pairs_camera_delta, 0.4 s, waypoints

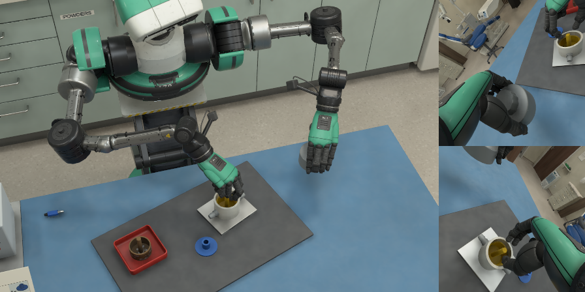R 18 122 1683, 3 70 71, 86 34 -37, 28, tips 15 25 124, 24 68 126, 7 69 125, -10 41 65, -22 39 59. L 256 28 1698, 0 68 74, 23 -72 66, 79, tips 15 1 125, 21 -97 127, 4 -89 126, -12 -92 122, -27 -93 108. Base. Camera 2294, -1 -67 -74

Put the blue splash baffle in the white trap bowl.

R: position x=-30 y=+33 z=-56 rotation rx=+2.2 ry=-0.4 rz=-0.3 grip=-1 thumb thumb_x=+0 thumb_y=+0 thumb_z=+0 index index_x=+0 index_y=+0 index_z=+0 middle middle_x=+0 middle_y=+0 middle_z=+0 ring ring_x=+0 ring_y=-1 ring_z=+0 little little_x=+0 little_y=+0 little_z=+0 | L: position x=+0 y=+0 z=+0 grip=-15 thumb thumb_x=+1 thumb_y=-18 thumb_z=+1 index index_x=-1 index_y=+6 index_z=+1 middle middle_x=+1 middle_y=+7 middle_z=-1 ring ring_x=+0 ring_y=+0 ring_z=+0 little little_x=+0 little_y=-1 little_z=+0
